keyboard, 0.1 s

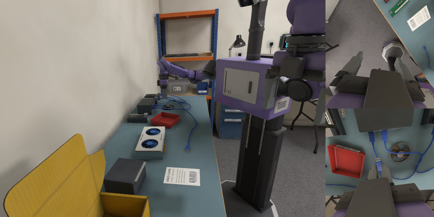R -7 385 1190, 0 100 -1, 9 1 100, 16. L 274 165 369, 0 100 0, -49 0 87, 94. Base. Camera 507, -2 37 93, 100 6 0

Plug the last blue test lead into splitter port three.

R> a1 f15 w12 e1 x16
